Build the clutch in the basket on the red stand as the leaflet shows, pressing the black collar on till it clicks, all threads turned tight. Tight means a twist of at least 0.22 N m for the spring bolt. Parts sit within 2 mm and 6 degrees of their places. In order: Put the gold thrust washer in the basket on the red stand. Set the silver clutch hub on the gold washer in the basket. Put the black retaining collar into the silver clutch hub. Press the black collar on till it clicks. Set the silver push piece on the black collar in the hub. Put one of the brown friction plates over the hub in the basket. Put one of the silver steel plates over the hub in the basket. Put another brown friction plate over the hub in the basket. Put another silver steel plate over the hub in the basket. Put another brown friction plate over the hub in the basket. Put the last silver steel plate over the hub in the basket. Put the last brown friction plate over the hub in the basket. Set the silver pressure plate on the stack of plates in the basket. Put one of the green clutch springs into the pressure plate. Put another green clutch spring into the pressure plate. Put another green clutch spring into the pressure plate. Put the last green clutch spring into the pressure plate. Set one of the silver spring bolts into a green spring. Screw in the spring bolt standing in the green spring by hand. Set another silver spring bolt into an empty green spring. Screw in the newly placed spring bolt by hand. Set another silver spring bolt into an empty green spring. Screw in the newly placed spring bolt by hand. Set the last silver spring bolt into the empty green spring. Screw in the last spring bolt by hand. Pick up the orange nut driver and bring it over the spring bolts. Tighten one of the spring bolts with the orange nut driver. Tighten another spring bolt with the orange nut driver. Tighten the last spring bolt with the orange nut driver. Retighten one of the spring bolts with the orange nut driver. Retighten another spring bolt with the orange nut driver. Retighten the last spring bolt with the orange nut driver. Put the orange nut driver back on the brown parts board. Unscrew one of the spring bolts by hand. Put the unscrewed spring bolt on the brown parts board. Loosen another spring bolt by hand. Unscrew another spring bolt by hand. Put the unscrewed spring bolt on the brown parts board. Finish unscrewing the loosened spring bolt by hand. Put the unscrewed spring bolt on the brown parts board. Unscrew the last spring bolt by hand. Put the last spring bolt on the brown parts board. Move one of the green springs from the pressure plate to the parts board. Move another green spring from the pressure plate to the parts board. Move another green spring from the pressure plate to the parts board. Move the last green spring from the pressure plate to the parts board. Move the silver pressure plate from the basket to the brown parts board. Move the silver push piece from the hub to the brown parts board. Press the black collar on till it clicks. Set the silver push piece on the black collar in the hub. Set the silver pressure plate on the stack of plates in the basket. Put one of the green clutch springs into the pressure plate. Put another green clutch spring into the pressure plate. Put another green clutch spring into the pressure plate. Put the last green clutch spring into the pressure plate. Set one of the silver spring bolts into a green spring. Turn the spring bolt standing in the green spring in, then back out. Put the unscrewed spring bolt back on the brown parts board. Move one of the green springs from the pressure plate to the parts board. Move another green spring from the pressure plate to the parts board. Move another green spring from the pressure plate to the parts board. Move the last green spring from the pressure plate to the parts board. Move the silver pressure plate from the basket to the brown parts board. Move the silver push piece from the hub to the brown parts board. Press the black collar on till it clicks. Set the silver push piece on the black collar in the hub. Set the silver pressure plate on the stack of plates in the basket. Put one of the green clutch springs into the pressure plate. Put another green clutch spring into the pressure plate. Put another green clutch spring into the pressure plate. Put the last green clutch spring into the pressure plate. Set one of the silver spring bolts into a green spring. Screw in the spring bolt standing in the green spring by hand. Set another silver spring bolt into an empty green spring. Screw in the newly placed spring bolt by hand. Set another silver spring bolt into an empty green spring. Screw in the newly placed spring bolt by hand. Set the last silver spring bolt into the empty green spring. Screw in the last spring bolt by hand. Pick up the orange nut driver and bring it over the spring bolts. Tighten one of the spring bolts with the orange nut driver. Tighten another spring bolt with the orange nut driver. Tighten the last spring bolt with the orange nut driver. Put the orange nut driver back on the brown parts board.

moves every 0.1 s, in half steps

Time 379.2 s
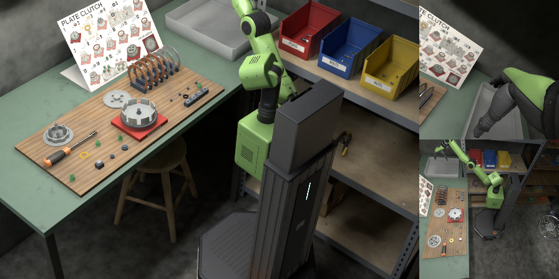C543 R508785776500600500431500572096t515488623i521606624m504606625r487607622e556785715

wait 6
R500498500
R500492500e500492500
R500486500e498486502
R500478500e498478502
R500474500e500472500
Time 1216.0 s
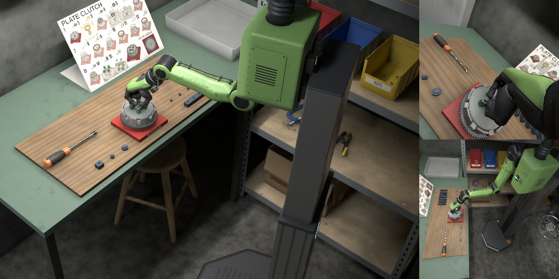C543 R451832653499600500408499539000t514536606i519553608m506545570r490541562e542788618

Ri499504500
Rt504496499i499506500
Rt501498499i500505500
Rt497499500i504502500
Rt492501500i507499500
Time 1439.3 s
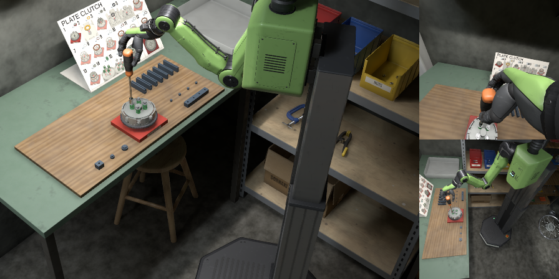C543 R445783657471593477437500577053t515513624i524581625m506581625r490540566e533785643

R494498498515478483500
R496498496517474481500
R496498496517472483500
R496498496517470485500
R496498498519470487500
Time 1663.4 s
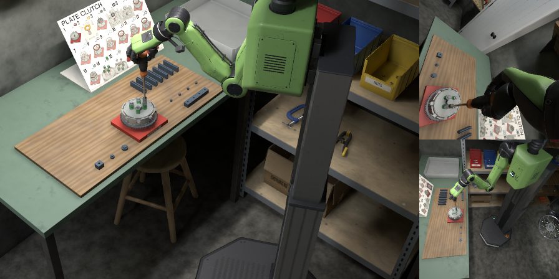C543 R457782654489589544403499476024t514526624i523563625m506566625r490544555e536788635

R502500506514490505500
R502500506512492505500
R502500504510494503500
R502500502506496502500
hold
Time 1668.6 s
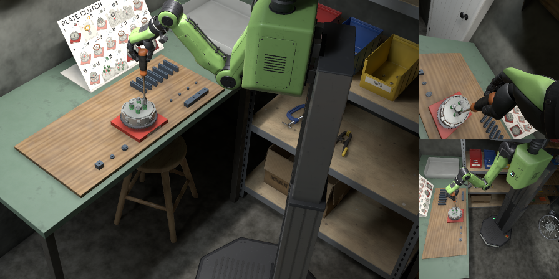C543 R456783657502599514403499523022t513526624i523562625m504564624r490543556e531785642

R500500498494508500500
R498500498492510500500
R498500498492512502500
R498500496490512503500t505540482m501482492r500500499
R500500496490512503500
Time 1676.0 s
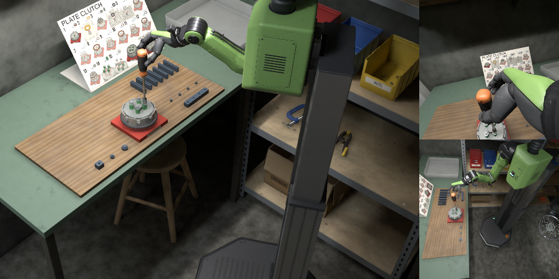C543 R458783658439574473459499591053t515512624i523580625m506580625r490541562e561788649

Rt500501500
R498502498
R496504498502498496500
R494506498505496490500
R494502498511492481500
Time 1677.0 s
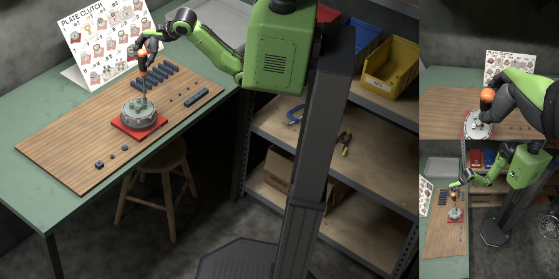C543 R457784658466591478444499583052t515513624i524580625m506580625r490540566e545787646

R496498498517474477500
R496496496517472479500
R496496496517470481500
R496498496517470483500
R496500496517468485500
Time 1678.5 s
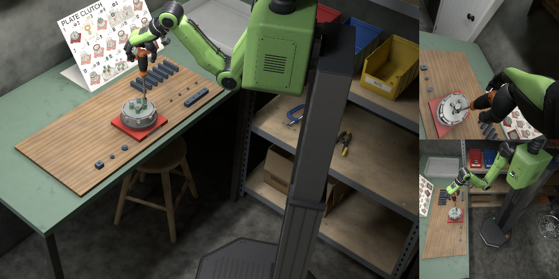C543 R457783657502598521401500513052t515513624i524580625m506580625r490540566e532785641

R502502496522468499500
R502500494522468501500
R502500494524468501500
R504502496524470503500
R504502496524470505500
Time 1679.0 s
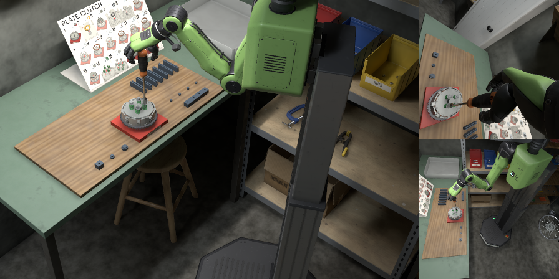C543 R457783657494591540401500484052t515513624i524580625m506580625r490540566e536787637

R504502496524472505500
R504502496524472507500
R504504496525474509500
R502504496523480509500
R502502498516486507500
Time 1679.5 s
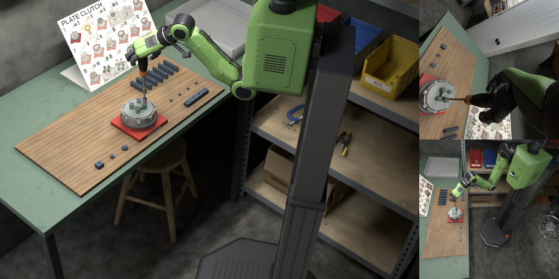C543 R457784656477580556407500462052t515513624i524580625m506580625r490540566e544790634

R502502500510492503500
R500500500
hold
hold
hold
hold
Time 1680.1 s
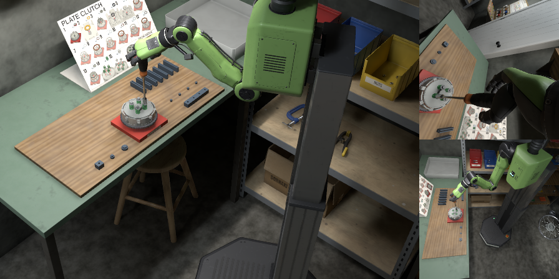C543 R457784656474577558409500459052t515513624i524580625m506580625r490540566e546790633

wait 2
Rt500505500i500495500m500495500
hold
Rt500505500i500495500m500495500
Rt500504500i500495500m500495500
Rt500504500i500495500m500495500
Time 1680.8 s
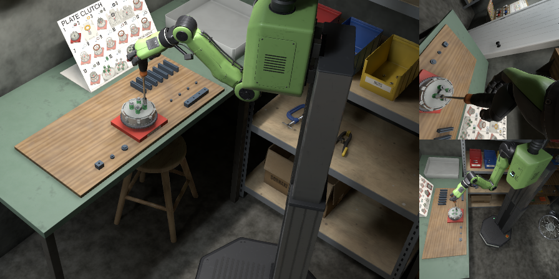C543 R457784656474577558409500459041t515518624i524574625m506574625r490540566e546790633

Rt500504500i500495500m500495500
Rt500504500i500495500m501495500
Rt499504500i500495500m501495500
Rt499504500i500495500m500495500
Rt500499500i500499500m500495500
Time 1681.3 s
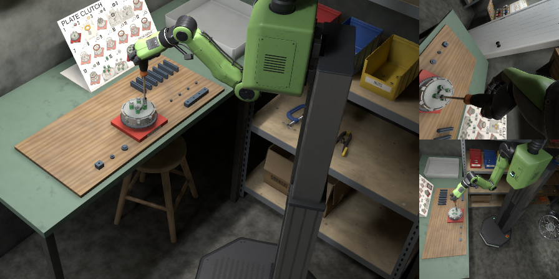C543 R457784656474577558409500459029t515523625i524567626m507567626r490540566e546790633

Rt500506499i500497499m500497499
Rt502520495i499491498m500493497r500500498
Rt503532489i498486495m499488494r500500497
Rt503534487i498484494m499485493
Ri497482494m499484493r500500497
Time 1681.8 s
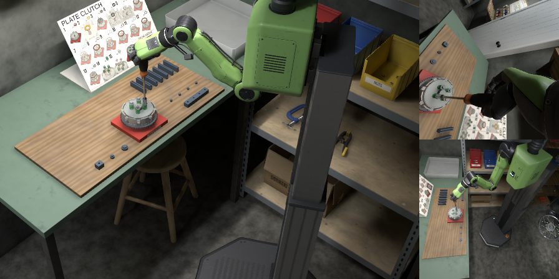C543 R457784656474577558409500459025t515526624i524566625m506565625r490540563e546790633

Rt503532488r500500497
hold
Ri498481494r500500497
hold
R500500500498502500500
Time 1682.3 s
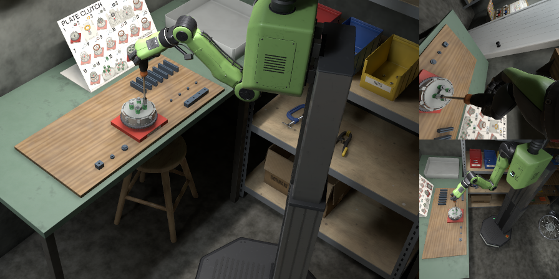C543 R457784656474577558409500459025t515526624i524566625m506565625r490540559e546790633

R500500500494504498500r500501498
R498498502490510495500
R496498502484514493500
R494498504480520493500r500501499
R496498504480522493500
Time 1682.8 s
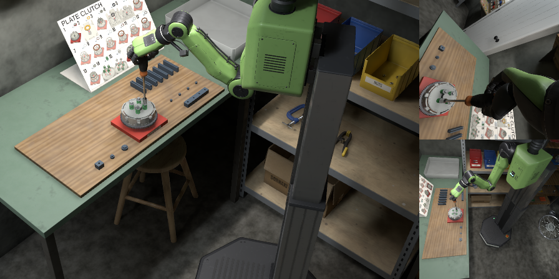C543 R457784657484585550405500470024t514526624i524566625m506565625r490542556e541789635

R498498502480522493500
R498498502480522495500
R496498502480524495500
R496498502480524497500
R496498500480526497500
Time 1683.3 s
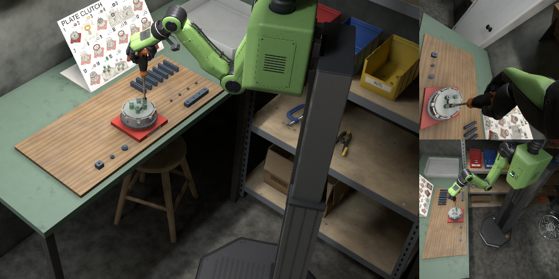C543 R456784657496593536400500490024t514526624i524565625m506564624r490542556e535787638

R498498500480526499500
R498498500482526499500t506533488r500501499
R498498500482526501500
R498498500482526501500
R498498500482526503500
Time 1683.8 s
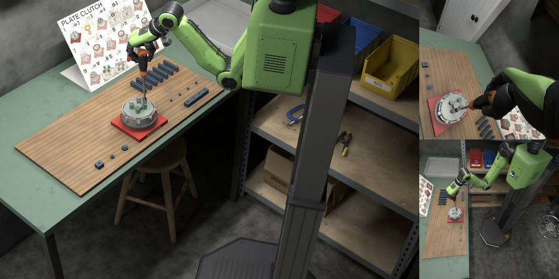C543 R456783657503598521401500513024t514526624i524565625m506564624r490543555e532785641

R498500500482526503500
R500500500482526503500t506533487m499486495
R500500500482526505500
R500500500484526507500
R500500500484526507500
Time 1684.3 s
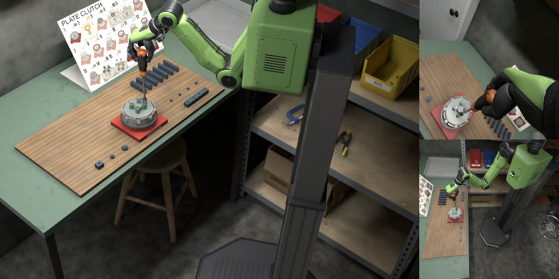C543 R456783658502600506407500536024t514526624i524566626m505564624r490543555e532785643

R500500500484526507500
R500500500484526507500
R500500500484528509500
R500500498485528511500
R500500498485526511500
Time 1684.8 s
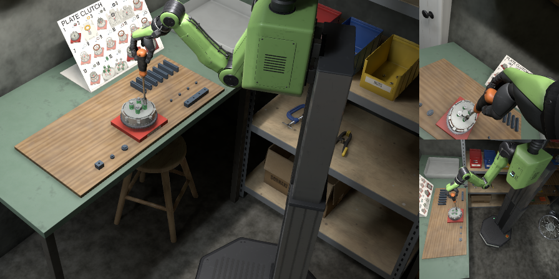C543 R456783658494600492418500557023t514526624i524566626m505564624r490543555e533785645

R502500498485526511500i497481493m500487496
R502500500485526513500
R502500498485524515500
R502500498485524515500
R502502498485524515500
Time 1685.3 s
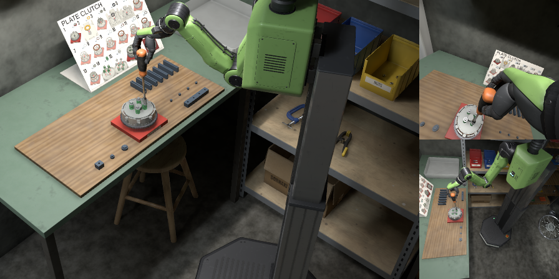C543 R457783658480597483433500574023t514526624i525566626m505564624r490543555e538786646

R502502498485522517500
R502502498485522519500
R502502498485520521500t507532487i496480492
R502502498485518521500
R502504498487518523500
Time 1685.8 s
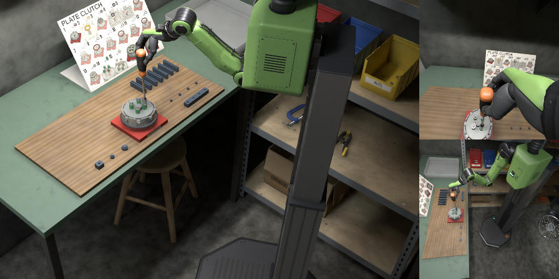C543 R457783658461589477447499585023t514526624i524566626m505564625r490543555e546787646

R502504500485516525500
R504504498485514525500
R504504498487512523500
R502502498489508517500
R500502498493504510500
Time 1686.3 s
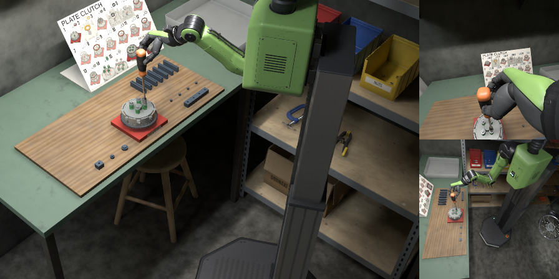C543 R457784658444578473457500590024t514526624i523566626m505564624r490543555e557788647

R498500496496502506500
R498500496
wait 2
Rt503517496i498489497m501493498
Rt499500500i500499500m500499500
Rt500499500i500501500m500501500
Rt500498500i500503500m500503500
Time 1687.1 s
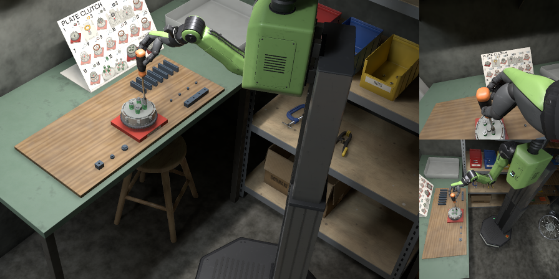C543 R457783658443577473457500590027t514524624i524567626m505564624r490543555e558788647

Rt501497499i500504499m500505500
Rt501493499i500507499m500509500r500499503
Rt501489500i500512500m500513501r500499505
Ri500509500m501511501r500499505
Rt500495501r500499505
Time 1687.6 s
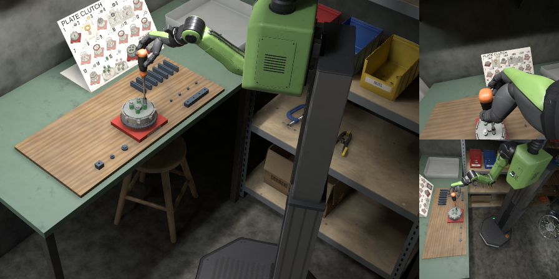C543 R457784658442577473457500590050t515514624i524579626m505578625r490542560e558788647

Rr500499505
Rr500499505
Rt500501500r500499503
R500500500502498498500
R498500500504498494500
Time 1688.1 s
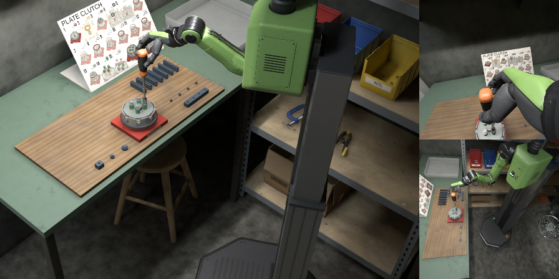C543 R457784658443577473457500590052t515513624i524580625m506580625r490540566e558788647

R496500500507494488500
R496498498511490481500
R496496498513486475500
R494496498515482473500
R494496496517478473500
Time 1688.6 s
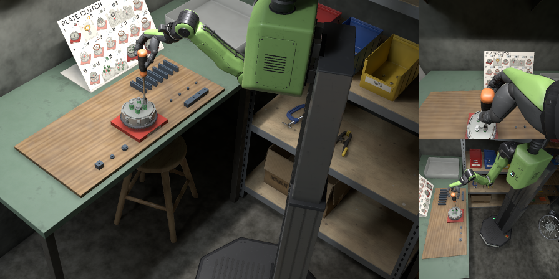C543 R457784658459588476448499585052t515513624i524580625m506580625r490540566e548788646

R496498496517476475500
R496496496517476477500
R496498498517474479500
R496498498517472481500
R496498496517472483500
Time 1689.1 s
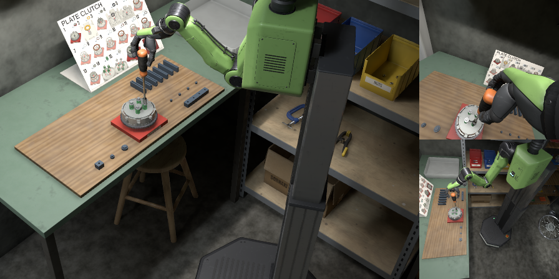C543 R457783657483597484430499571052t515513624i524580625m506580625r490540566e538786645

R496498496517470485500
R498498496517470487500
R498500496517470487500
R498500496517470487500
R498500496517468489500
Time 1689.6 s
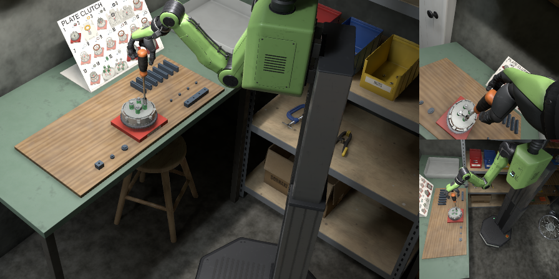C543 R456783657498600497413500550052t515513624i524580625m506580625r490540566e533785644

R498500496518468491500
R498500496518468493500
R500498496520468495500
R500500496520468495500
R500500494520468495500
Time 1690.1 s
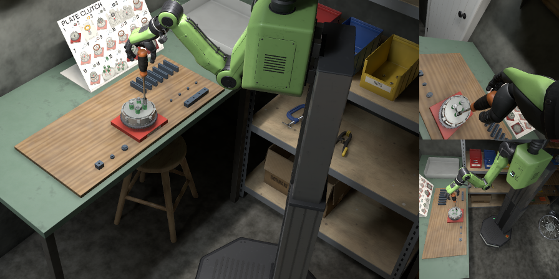C543 R456783657503599514403500523052t515513624i524580625m506580625r490540566e531785642

R500502494520468497500
R502500494520470499500
R502500496520470499500
R502500496522470499500
R502502496522470501500
